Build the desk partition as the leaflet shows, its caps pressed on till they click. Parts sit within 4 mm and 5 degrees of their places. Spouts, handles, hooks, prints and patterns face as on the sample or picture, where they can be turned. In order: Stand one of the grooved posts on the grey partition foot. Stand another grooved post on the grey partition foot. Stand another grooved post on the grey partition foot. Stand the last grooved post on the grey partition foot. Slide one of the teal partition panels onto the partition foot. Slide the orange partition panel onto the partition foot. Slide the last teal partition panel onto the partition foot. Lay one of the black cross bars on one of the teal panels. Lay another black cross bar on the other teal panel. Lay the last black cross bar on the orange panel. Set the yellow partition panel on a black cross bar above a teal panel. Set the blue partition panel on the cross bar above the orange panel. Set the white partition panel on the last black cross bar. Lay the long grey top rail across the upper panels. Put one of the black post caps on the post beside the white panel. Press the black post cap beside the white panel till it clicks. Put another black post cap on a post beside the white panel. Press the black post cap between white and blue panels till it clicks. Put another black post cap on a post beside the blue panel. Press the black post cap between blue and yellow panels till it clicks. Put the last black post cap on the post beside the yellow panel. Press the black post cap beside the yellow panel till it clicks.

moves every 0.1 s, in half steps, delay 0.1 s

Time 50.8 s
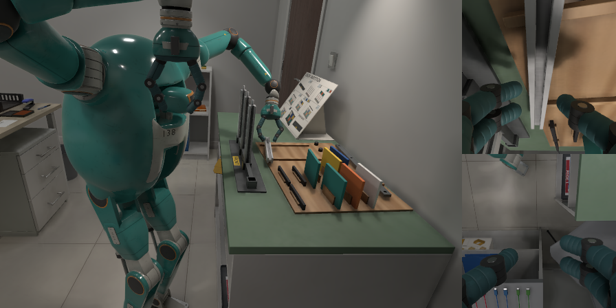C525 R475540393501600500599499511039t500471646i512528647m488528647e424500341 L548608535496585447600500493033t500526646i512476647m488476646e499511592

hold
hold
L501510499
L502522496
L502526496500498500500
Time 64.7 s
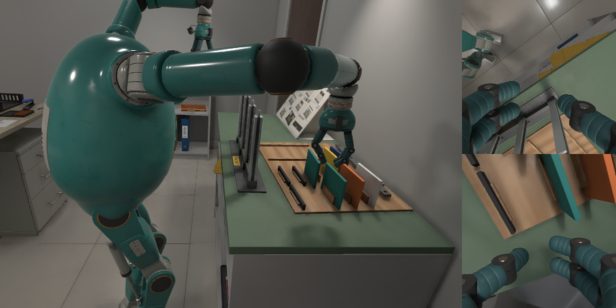C525 R577580430505600499597495478019t500482646i512518646m488518646e523516371 L469535568500600500554501584035t500527645i512474647m488474647e399479582

B497496556
B497496549
B498497541
B498497534
B498498526
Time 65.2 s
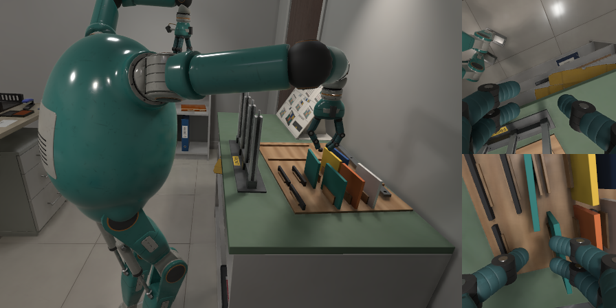C525 R580580457506600500600494497019t500482646i512518646m488518646e539516391 L449535573500600500537500593035t500527645i512474647m488474647e375479573

B499499517
B500500508
hold
hold
hold
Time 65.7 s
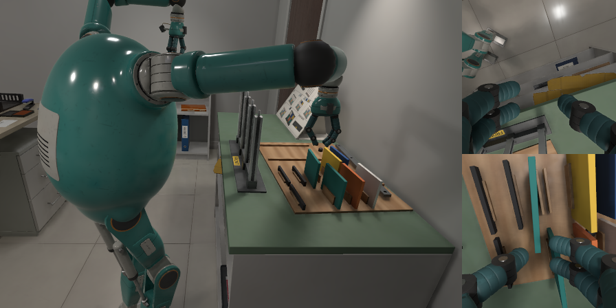C525 R580580464506600500600494501019t500482646i512518646m488518646e543516397 L444535573499600500533500594035t500527645i512474647m488474647e369479569

R500500500
hold
hold
R500510503
R500522506501498499500
R498534507
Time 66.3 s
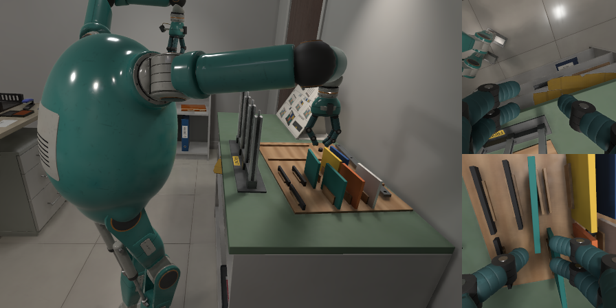C525 R580581464506600500600494501019t500482646i512518646m488518646e543516397 L444535573499600500533500594035t500527645i512474647m488474647e369479569

R498540507503498500500
R500536506
R500526503
R500514500
hold
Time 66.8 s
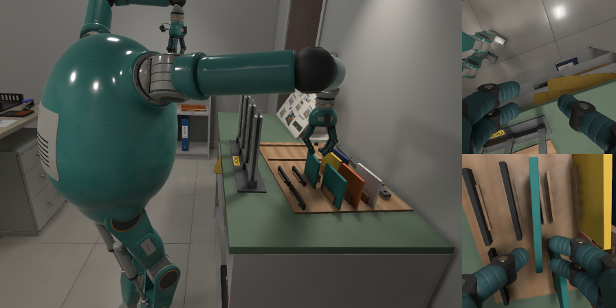C525 R580590465506600502600494503019t500482646i512518646m488518646e544520398 L444535573499600500533500594035t500527645i512474647m488474647e369479569

hold
hold
R499512499
R499526499
R499530499
R500526500t500505500i500496500m500496500
